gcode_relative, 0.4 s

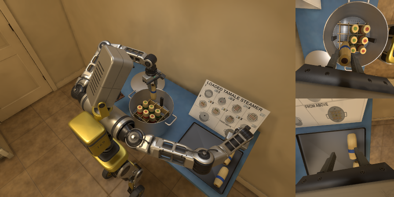R 463 -576 135, 19 7 -98, 16 -99 -4, 58. L 402 -20 293, 1 -9 -100, -98 18 -2, 36. Base. Camera -181 -513 1109, 47 43 -77, 66 -75 -2

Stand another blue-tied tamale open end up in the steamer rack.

T1 G91 G1 X6.5 Y-25.3 Z-50.5 A-1.4 B-0.6 C-5.2 S57.7
T2 G91 G1 X6.5 Y21.8 Z-4.0 A5.0 B0.4 C9.1 S32.2
